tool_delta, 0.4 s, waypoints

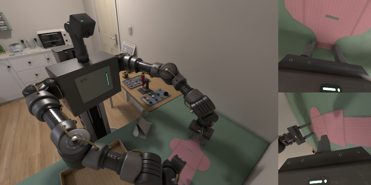R 173 606 257, 53 66 53, -47 75 -46, 0. L 318 659 417, 0 100 0, -74 0 67, 56. Base. Camera 671, -1 60 80, 100 2 0

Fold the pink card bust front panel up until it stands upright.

R500495507500500500501 L501501477500500499494 B500500500
